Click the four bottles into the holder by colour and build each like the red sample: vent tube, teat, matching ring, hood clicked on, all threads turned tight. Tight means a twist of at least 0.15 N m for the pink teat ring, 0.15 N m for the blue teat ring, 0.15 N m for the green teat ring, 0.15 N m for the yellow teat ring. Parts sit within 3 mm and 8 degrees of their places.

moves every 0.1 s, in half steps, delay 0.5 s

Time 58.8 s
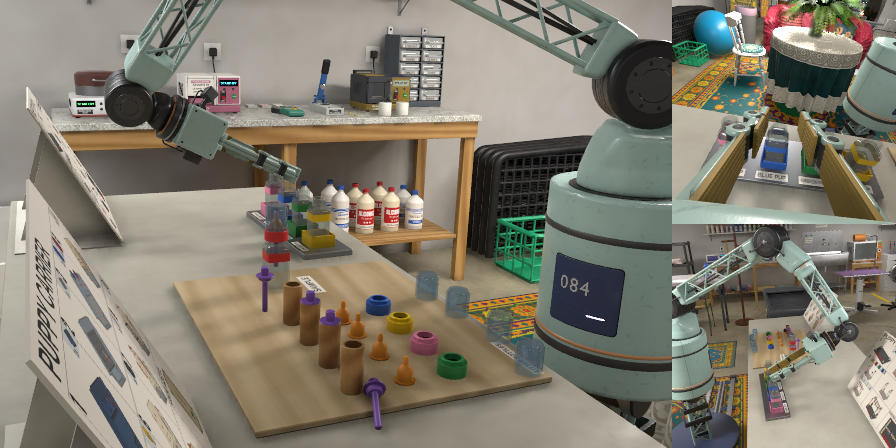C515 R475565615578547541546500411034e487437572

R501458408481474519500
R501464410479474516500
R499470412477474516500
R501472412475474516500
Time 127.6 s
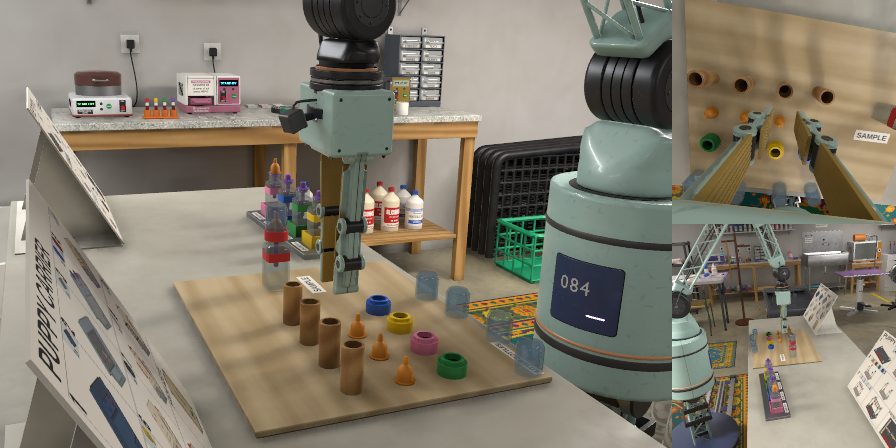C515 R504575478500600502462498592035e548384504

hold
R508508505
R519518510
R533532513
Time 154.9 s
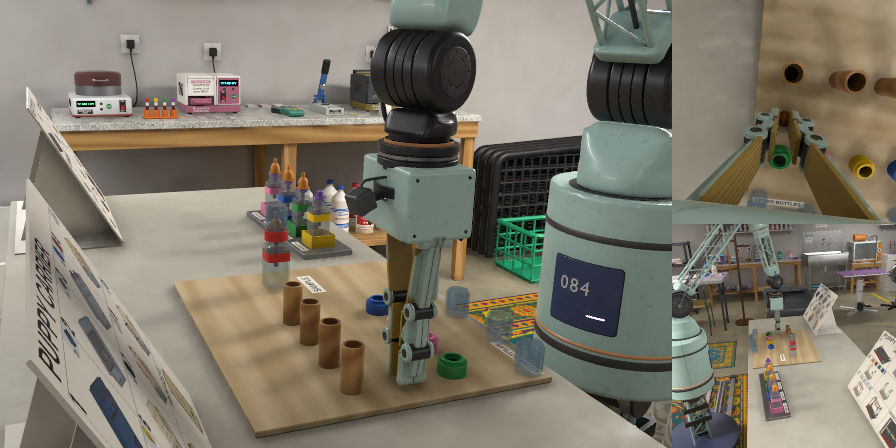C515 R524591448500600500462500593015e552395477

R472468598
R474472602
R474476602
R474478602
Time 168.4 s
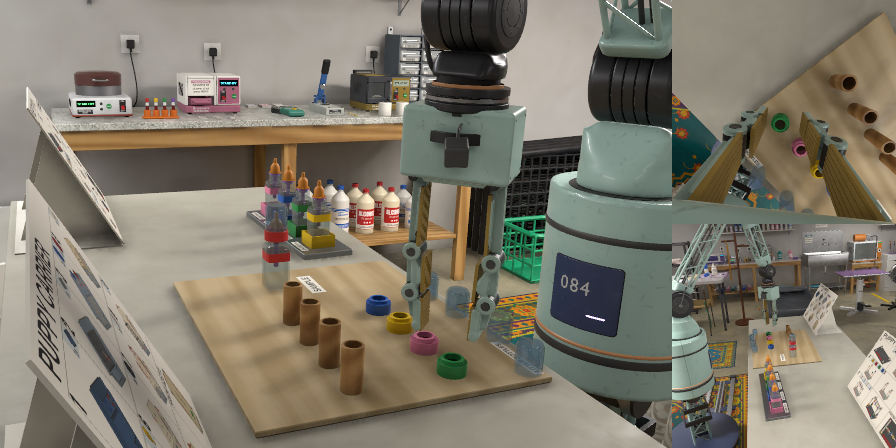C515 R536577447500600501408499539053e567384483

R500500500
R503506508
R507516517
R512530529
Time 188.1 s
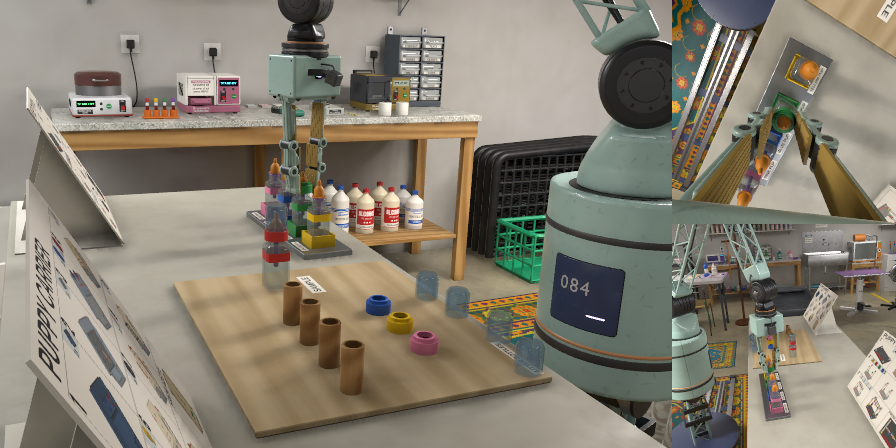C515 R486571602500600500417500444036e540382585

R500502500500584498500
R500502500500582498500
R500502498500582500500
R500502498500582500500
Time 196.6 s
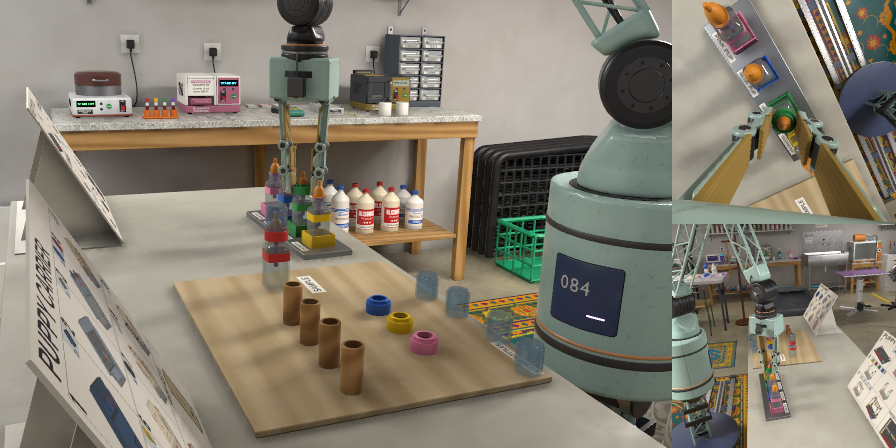C515 R486572602501600500596499473036e539383585

R500500500500488500515
hold
hold
hold
hold
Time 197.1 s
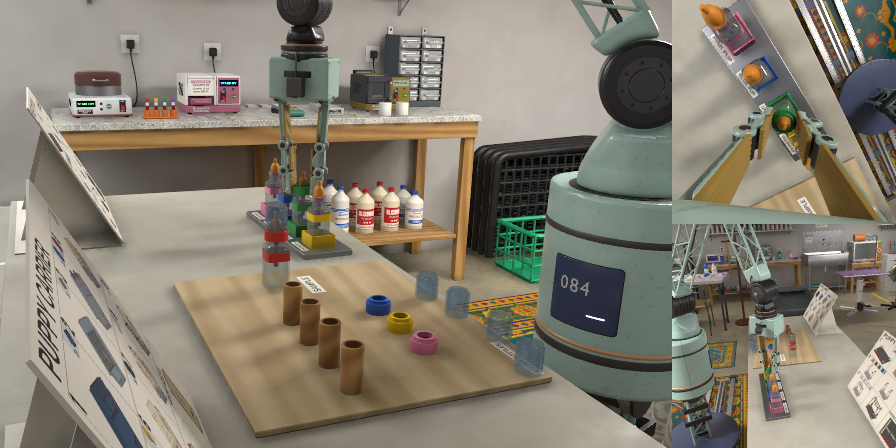C515 R486572602501600500597499475036e539383585

hold
R500494500
R500478500
R500460498500500500503
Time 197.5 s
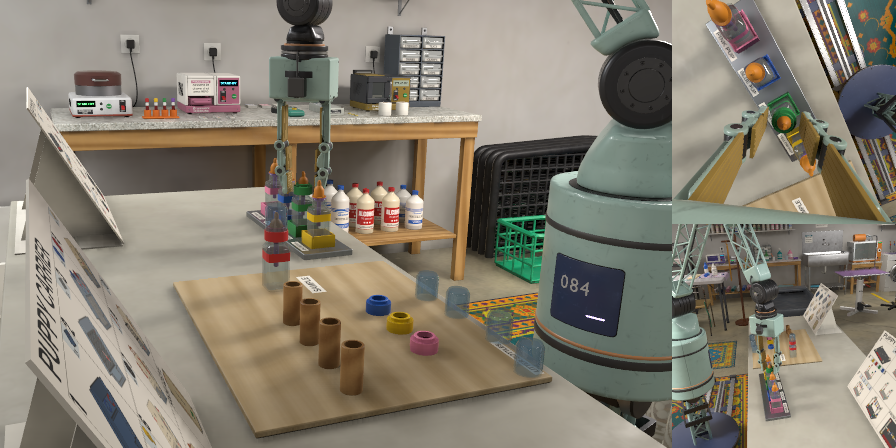C515 R486572602501600500598499478051e539383585

R500442496500498500500
R503438484500490500500
R511452461500476500500
R517474439500466498500
R519490431500462498500
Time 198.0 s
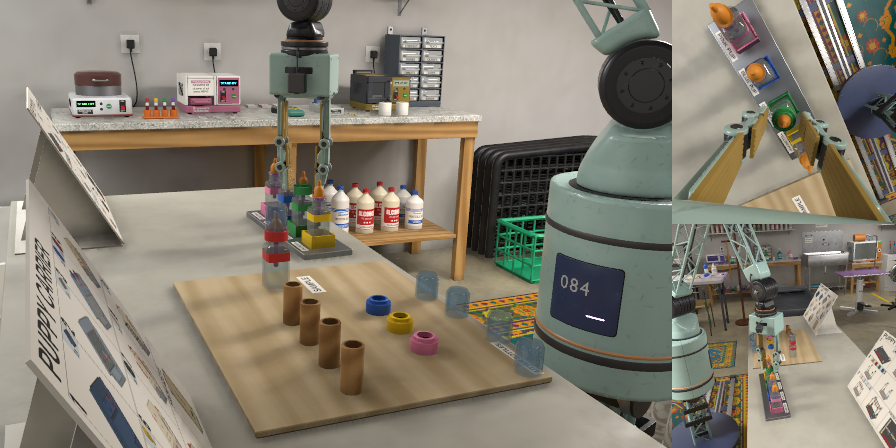C515 R487567602500600500598499478051e543381584

R521498433498462498500
R519500437498462500500
R519504439498462500500
R519506441498462500500
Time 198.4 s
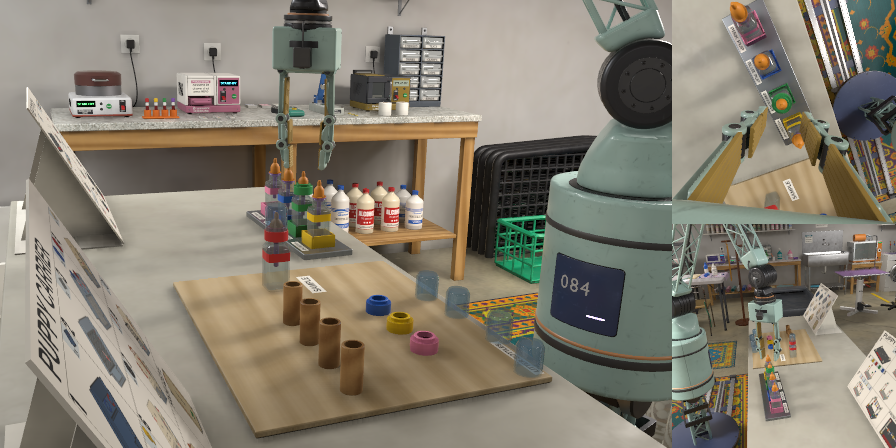C515 R489557593500600501600500497054e551374577

R516506443496462498500
R516506443496462498500
R516506445496462498500
R516508447498462500500
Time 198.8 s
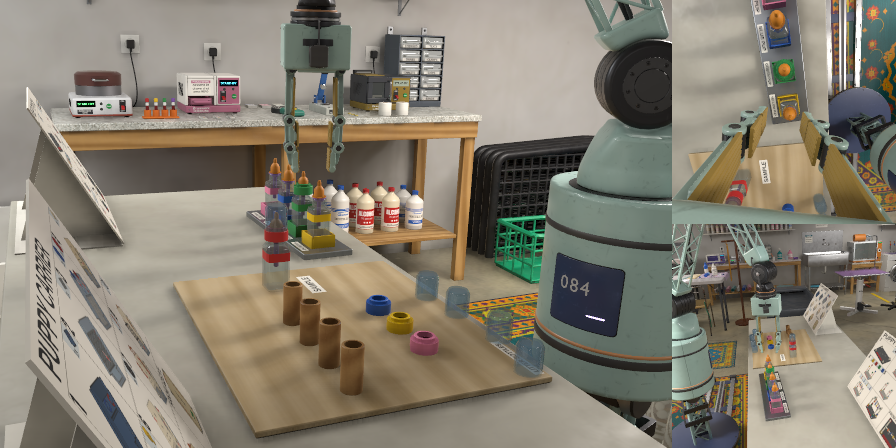C515 R493557579500600501597500526054e554372569

R514508449498462500500
R516508449496462500500
R516508449496462500500
R516508451498462500500
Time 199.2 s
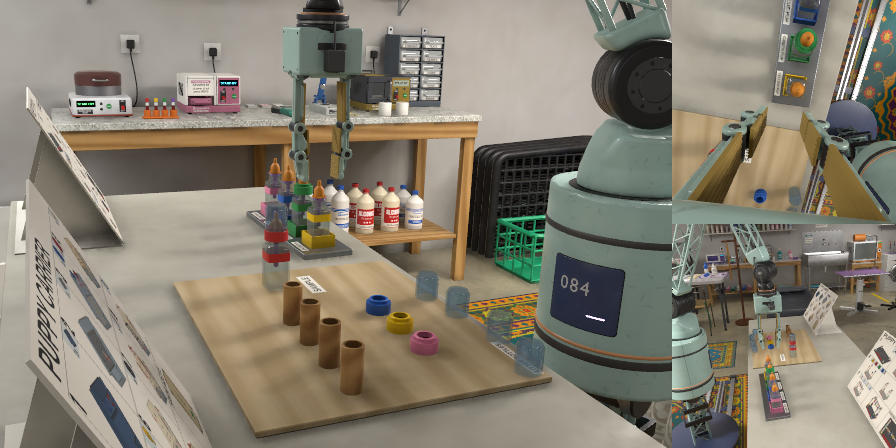C515 R497558567501600501585499552054e554371562

R514510451498462500500
R516510451498462498500
R516510451498462498500
R514510453498464500500
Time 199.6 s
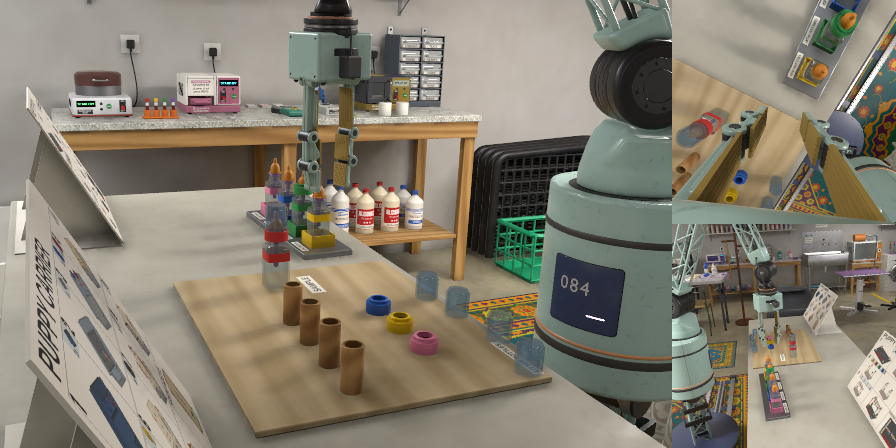C515 R500560556500600501567499574054e555371556

R514508453496462500500
R514510451496462500500
R514510451498462498500
R516510453498462498500
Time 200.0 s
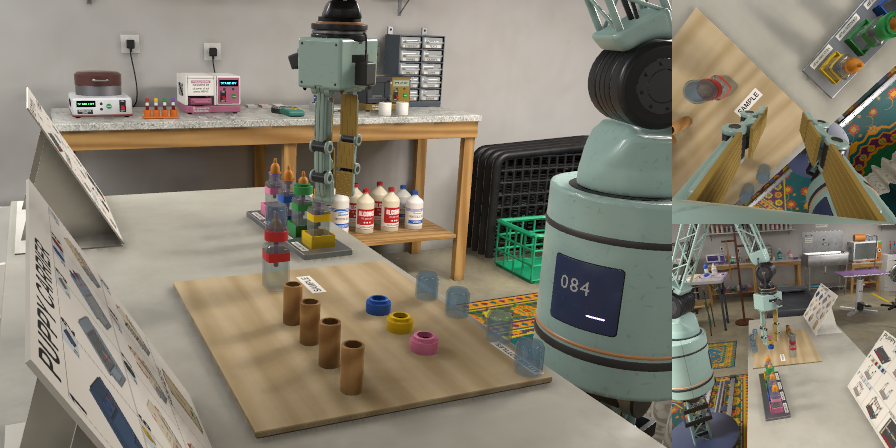C515 R503562546500600502543498590054e554371550

R514510453496462500500
R514512453496464500500
R514512451498464500500
R516512451498462500500
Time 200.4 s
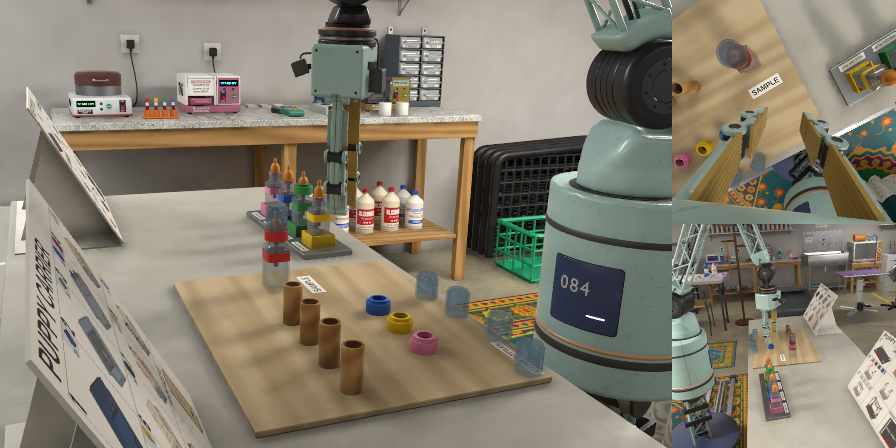C515 R506564537500600502519498598054e554372543

R516510451498462500500
R514510449498462500500
R516512449498462498500
R516512449496462498500
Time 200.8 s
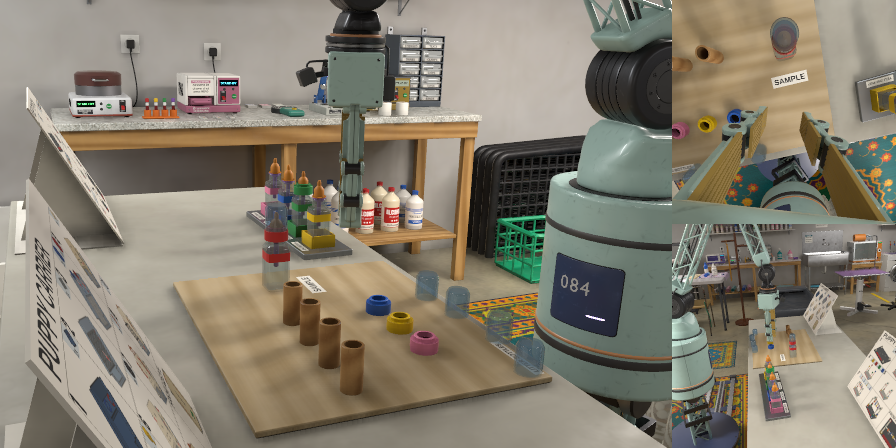C515 R509567526500600502491498600054e553373536

R516512449496464498500
R516512447498464500500
R516514445498462500500
R516514443496462500500
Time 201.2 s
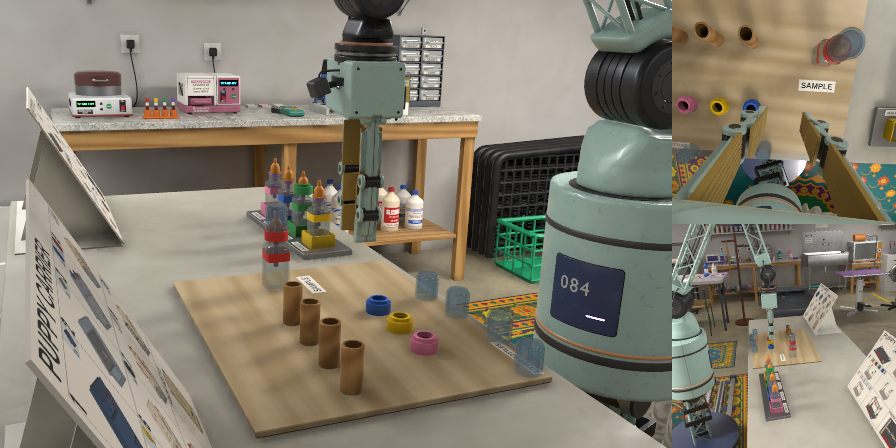C515 R513569514500600502459498591054e553374528

R517514441496462500500
R519512439498462498500
R519514437498462498500
R519514435496464500500
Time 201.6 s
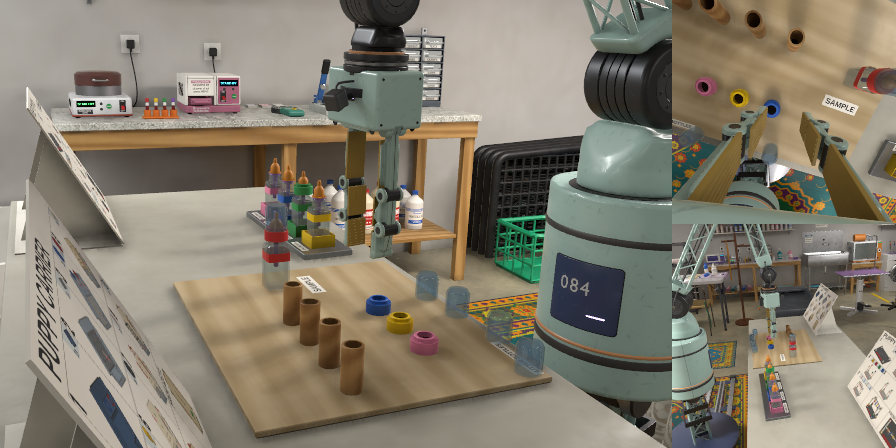C515 R516572504500600502438498579054e553376520

R519514439496466500500
R516510451498474498500
R511506465498482498500
R506502480496490500500
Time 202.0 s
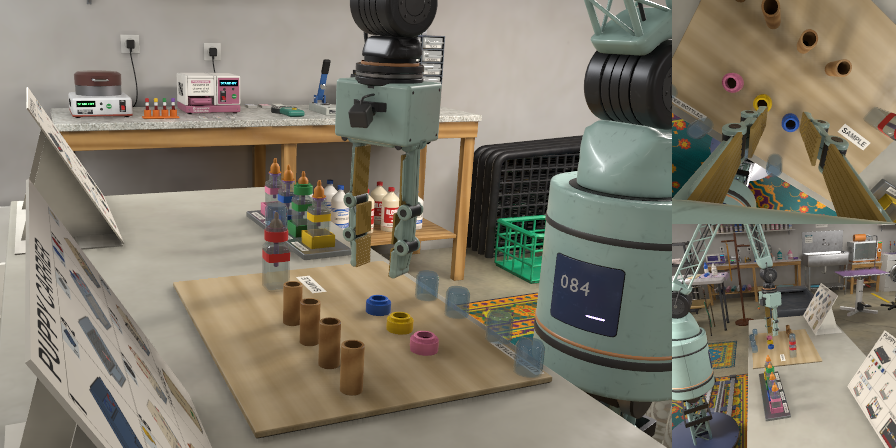C515 R519575491500600502418499558054e553379510

R503502490496496500500
hold
hold
hold
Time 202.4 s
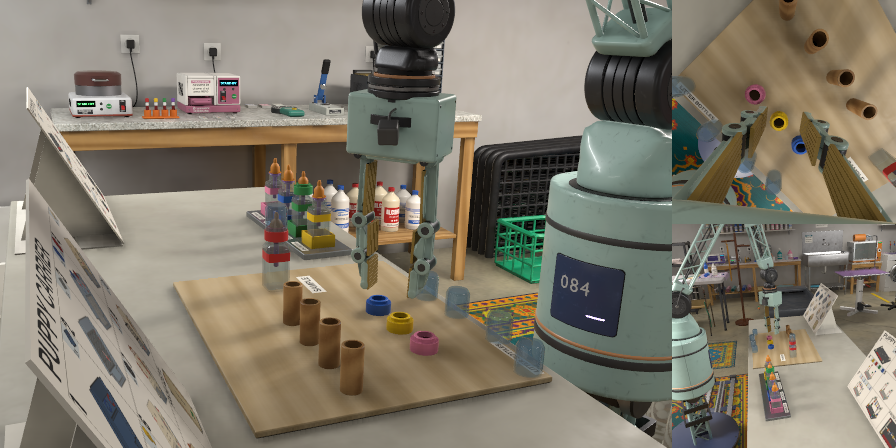C515 R523577480500600502408499539054e555381502

hold
R505510512
R510524527
R513544537
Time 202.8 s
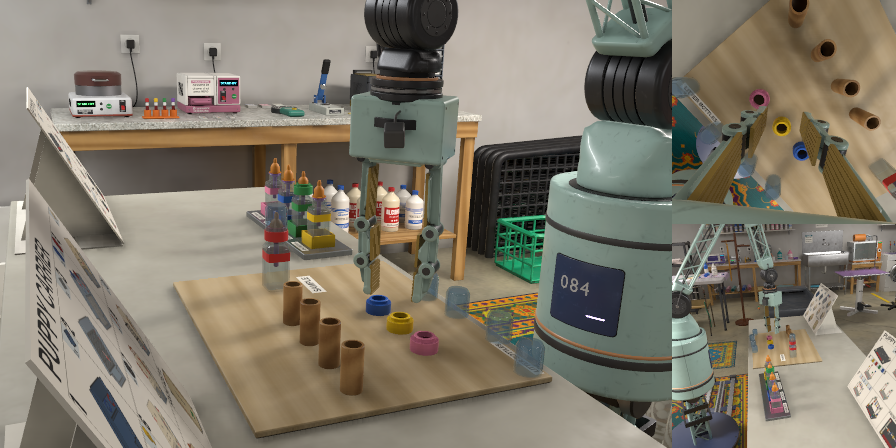C515 R523577479500600500407500538054e555381502

R515556537
R510556523
R503544508
R502526500
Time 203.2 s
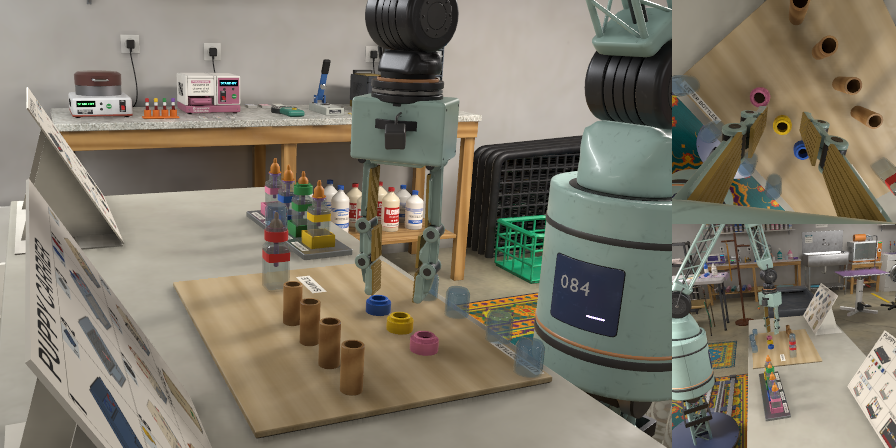C515 R524580482500600500408500538054e553382502

R500514500
hold
hold
hold
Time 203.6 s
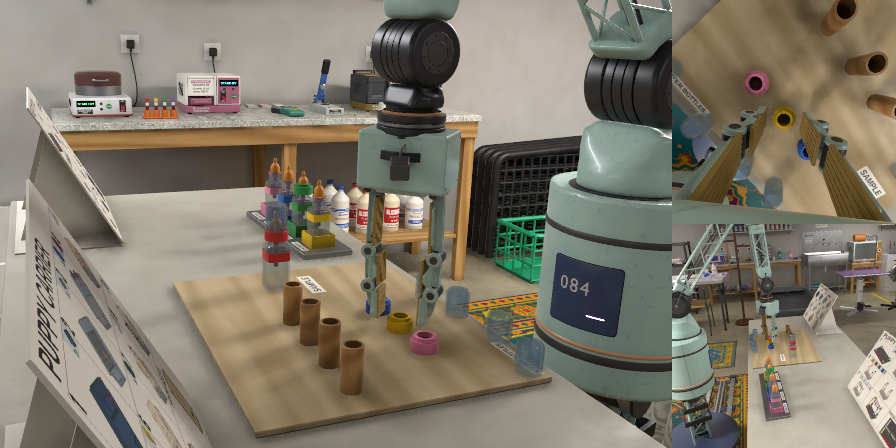C515 R526591487500600500408500538054e543390498

R500500500500500500480
hold
hold
hold
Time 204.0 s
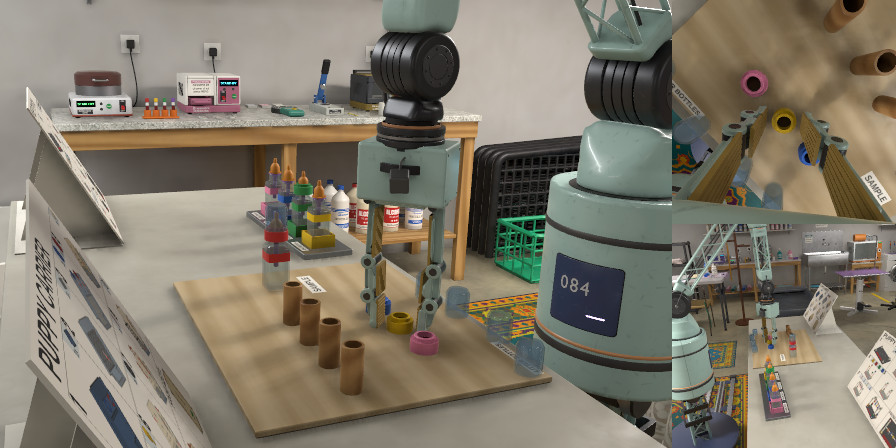C515 R526593487500600500408500538054e541391497

hold
hold
hold
hold
R500484504500498500500
